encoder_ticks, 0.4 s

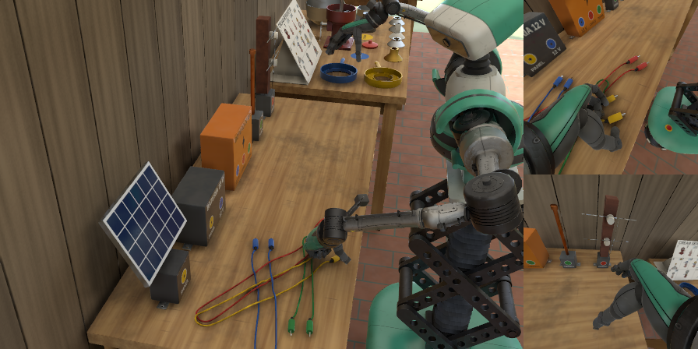R joints 114 109 -84 124 -91 67 -129, 425 -403 1083, 19 39 -90, 91 -42 0, 96, tips 15 -12 123, 21 106 124, 4 106 125, -13 107 122, -28 104 102. L joints 68 97 -84 108 126 -54 -38, 348 356 837, -35 -23 -91, -76 64 13, 30, tips 16 -16 110, 16 -77 109, 6 -44 74, -10 -40 66, -21 -39 60. Torso joints 230. Base. Camera 278 1527 1807, 18 -83 -53, -98 -22 0
3344,3283,1097,3461,1013,2812,577,96,15,-12,123,21,106,124,4,106,125,-13,107,122,-28,104,102,2824,3152,1095,3282,3477,1433,1612,30,16,-16,110,16,-77,109,6,-44,74,-10,-40,66,-21,-39,60,230,0,0,2048

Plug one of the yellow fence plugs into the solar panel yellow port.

3344,3283,1097,3461,1013,2812,577,96,15,-12,123,21,106,124,4,106,125,-13,107,122,-28,104,102,2820,3166,1072,3283,3536,1468,1537,18,16,-23,106,17,-67,108,6,-44,74,-10,-40,66,-21,-39,60,230,0,0,2048
